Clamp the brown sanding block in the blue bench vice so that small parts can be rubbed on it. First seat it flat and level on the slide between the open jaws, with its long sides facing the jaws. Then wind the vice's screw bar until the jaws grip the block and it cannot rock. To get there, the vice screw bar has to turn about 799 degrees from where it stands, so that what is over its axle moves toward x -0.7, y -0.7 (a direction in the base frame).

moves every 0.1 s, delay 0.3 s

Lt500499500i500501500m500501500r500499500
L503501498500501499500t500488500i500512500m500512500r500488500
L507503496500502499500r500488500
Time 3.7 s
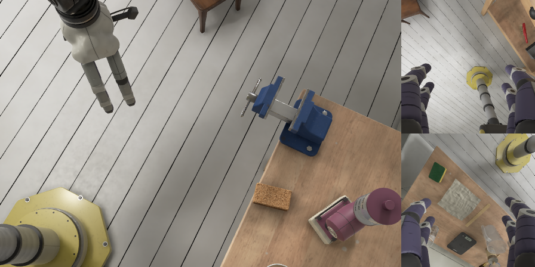C573 R470744109500600500472500596202t529383735i529616735m471616735r471384735e358663070 L436737371500600500533500406202t529617735i529383735m471383735r471617735e346674444

L515507490499505497500t500490500i500511500m500511500r500489500
L525511484499508495500t500494500i500511500m500511500r500489500
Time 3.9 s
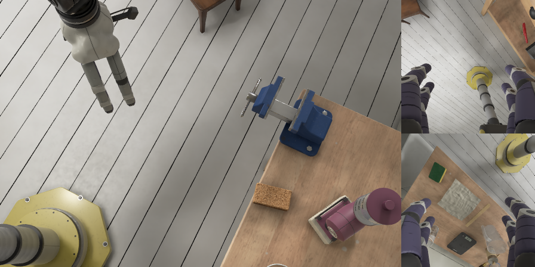C573 R470744109500600500472500596202t529383735i529616735m471616735r471384735e358663070 L437737371501600500533500405199t529612735i529388735m471388735r471612735e347674444

L533515478498511493500t500495500i500510500m500510500r500490500
L541517473498513492500t500495500i500504500m500504500r500496500e523508490
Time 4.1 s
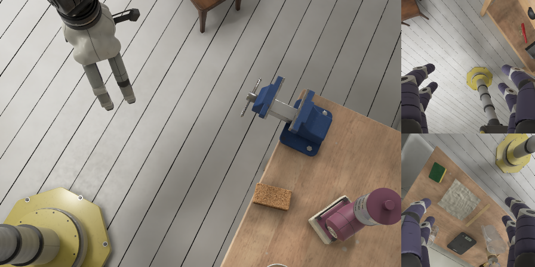C573 R470744109500600500472500596202t529383735i529616735m471616735r471384735e359663070 L440738369502600500530499405182t529604735i529396735m471396735r471604735e348674443

L544519472498513491500t500498500e523508489
L545519471497514490500t500496501i500512501m500512501r500488501
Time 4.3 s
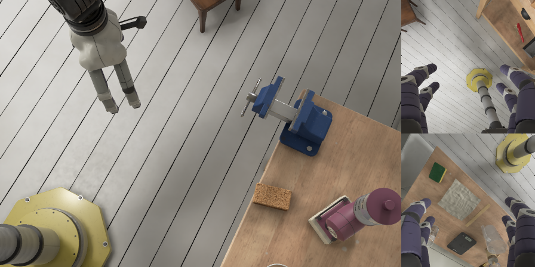C573 R470744109500600500472500596202t529383735i529616735m471616735r471384735e359663070 L446741364506600498522497403171t529600735i529404735m471404735r471596735e353676441

L545520471497514489500t500497500i500502500m500502500r500498500
L546519471497514488500t500496500i500504500m500504500r500496500
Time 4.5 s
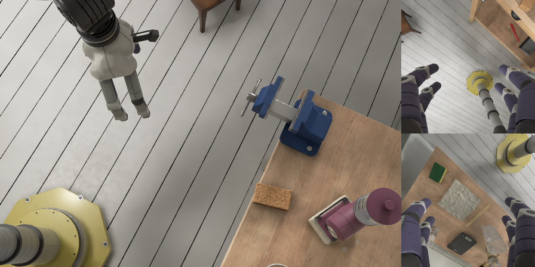C573 R470744109500600500472500596202t529383735i529616735m471616735r471384735e359663070 L455744359510599496513495401168t529598735i529404735m471404735r471596735e358677438

L546519471497514488500t500498499i500495499m500495499r500505499
L546519471497515488500t500500499e520517492
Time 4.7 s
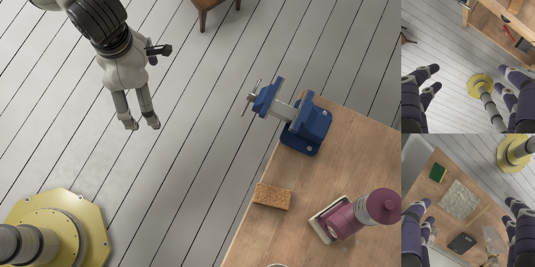C573 R470744109500600500472500596202t529383735i529616735m471616735r471384735e359663070 L465748353515599493502493400159t529595735i529411735m471411735r471589735e364680436

L545520472497514489500e519518492
L545520472496514489500i500499500m500499500e520520491
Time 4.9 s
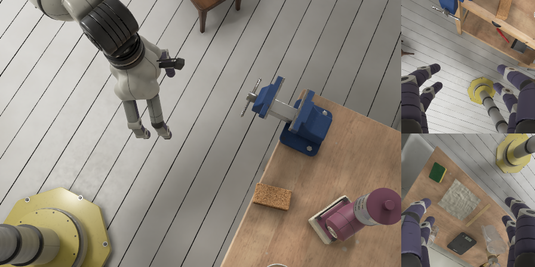C573 R470744109500600500472500596202t529383735i529616735m471616735r471384735e359663070 L474752346521597490491492401159t529593735i529409735m471409735r471591735e370684433

L545520471496514488500
L547521472497514488500
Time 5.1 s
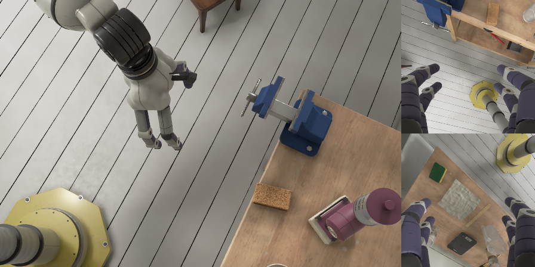C573 R470744109500600500472500596202t529383735i529616735m471616735r471384735e359663070 L484756340525596486480491402162t529594734i529407735m471406735r471593735e375687430

L545521472497514488500
L546522471497514488500
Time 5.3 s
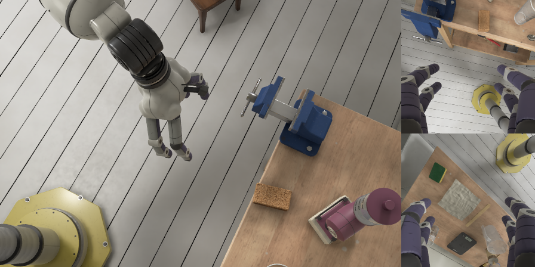C573 R470744109500600500472500596202t529383735i529616735m471616735r471384735e359663070 L493760334529594481469490405162t529594734i529406735m471406735r471594735e380691427

L544523472496513488500
L544524472497513489500
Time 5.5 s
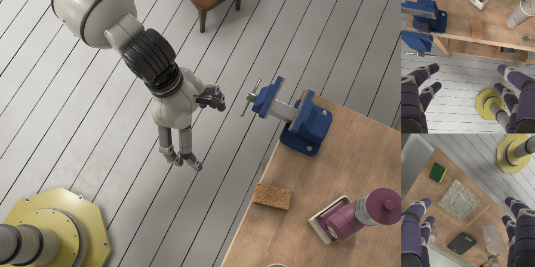C573 R470744109500600500472500596202t529383735i529616735m471616735r471384735e359663070 L503764328533591476459491409162t529594734i529406735m471406735r471594735e385697424

L544525472497514488500e520532484
L543526472497513488500e519533483
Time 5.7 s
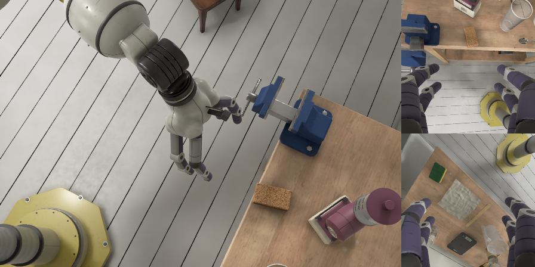C573 R470744109500600500472500596202t529383735i529616735m471616735r471384735e359663070 L512769322536589471450492414162t529594734i529406735m471406735r471594735e390703420

L539528474497512489500e517534483
L535528476497511490500e515534483
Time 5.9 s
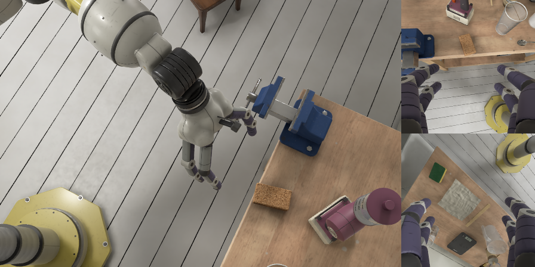C573 R470744109500600500472500596202t529383735i529616735m471616735r471384735e359662070 L521774315538586465440494420162t529594734i529406735m471406735r471594735e395709415

L528526480498508492500e511526485
L521523484498503494500
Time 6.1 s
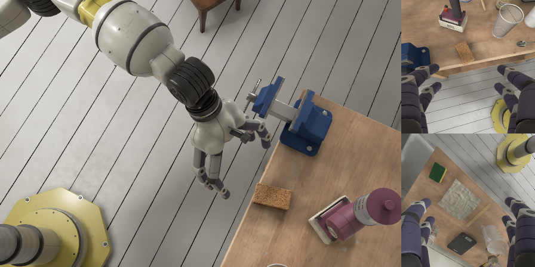C573 R470744109500600500472500596202t529383735i529616735m471616735r471384735e359662070 L529779310539583460432496426162t529594734i529406735m471406735r471594735e399716410

L514516488
L508510493
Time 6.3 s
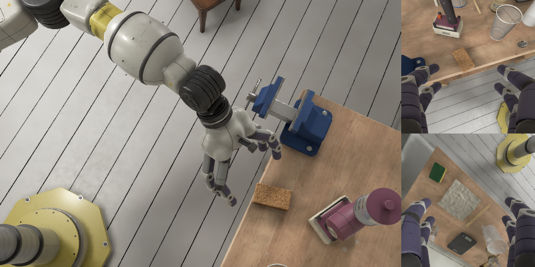C573 R470744109500600500472500596202t529383735i529616735m471616735r471384735e359663070 L535785305539581456427498432162t529594734i529406735m471406735r471594735e402722406

L505505497
hold
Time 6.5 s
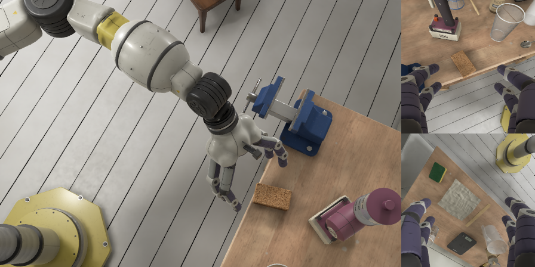C573 R470744109500600500472500596202t529383735i529616735m471616735r471384735e359663070 L538789302541579455426499432162t529594734i529406735m471406735r471594735e404725403

hold
L499500500
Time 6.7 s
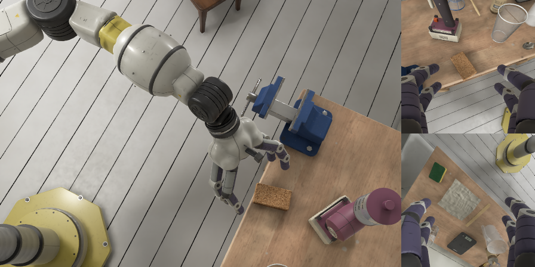C573 R470744109500600500472500596202t529383735i529616735m471616735r471384735e358663070 L539790301542579455427500432162t529594734i529406735m471406735r471594735e404726402

hold
L499504497
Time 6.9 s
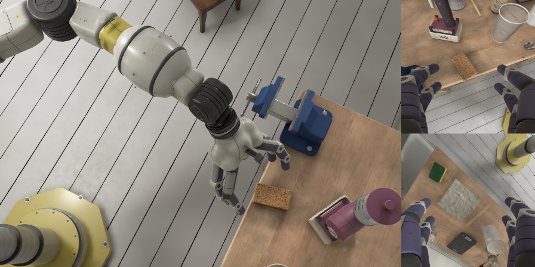C573 R470744109500600500472500596202t529383735i529616735m471616735r471384735e358663070 L539790301542579455427500432162t529594734i529406735m471406735r471594735e404726403

L498508493
L495518485
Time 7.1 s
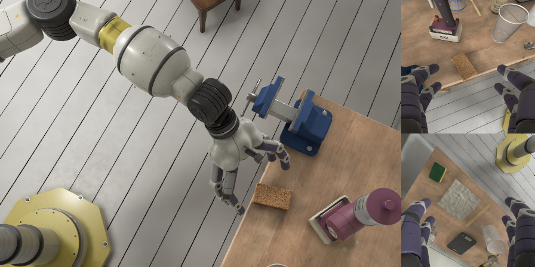C573 R470744109500600500472500596202t529383735i529616735m471616735r471384735e358663070 L539790301542579455427500431162t529594734i529406735m471406735r471594735e404726403

L492526477500499500500
L488526470
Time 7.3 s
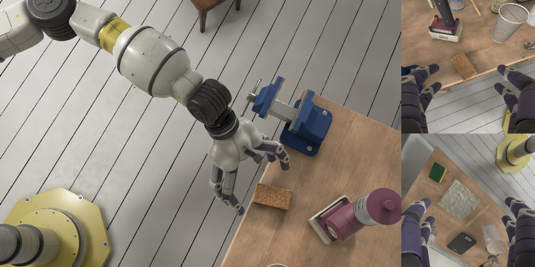C573 R470744109500600500472500596202t529383735i529616735m471616735r471384735e358663070 L539791300542579455427500432162t529594734i529406735m471406735r471594735e404726402

L485516469500499500500
L484506473
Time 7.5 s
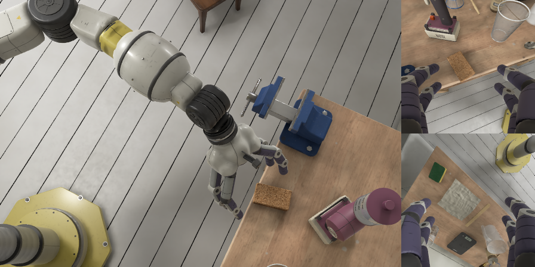C573 R470744109500600500472500596202t529383735i529616735m471616735r471384735e358663070 L537797296542579455427500431162t529594734i529406735m471406735r471594735e405728401

L486501478
L488500477500500500500
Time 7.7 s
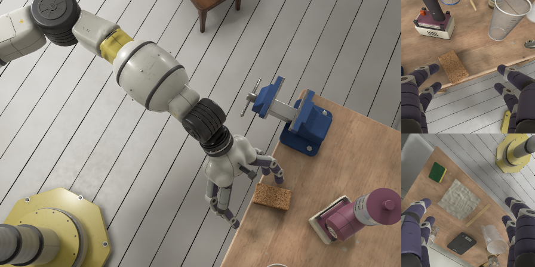C573 R470744109500600500472500596202t529383735i529616735m471616735r471384735e358663070 L534801289543579455428500431162t529594734i529406735m471406735r471594735e406729400

L488500474
L488500471
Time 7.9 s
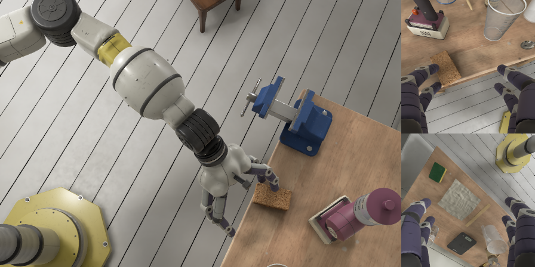C573 R470744109500600500472500596202t529383735i529616735m471616735r471384735e359663070 L531801284543579456428500430162t529594734i529406735m471406735r471594735e406727399

L490499471
L493500470e507495483
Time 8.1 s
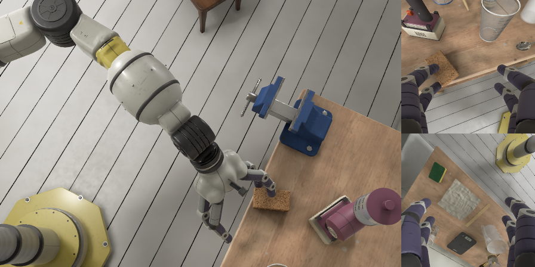C573 R470744109500600500472500596202t529383735i529616735m471616735r471384735e359663070 L529801279544579456429500430162t529594734i529406735m471406735r471594735e407726397

L495500468e509494478
L497500473
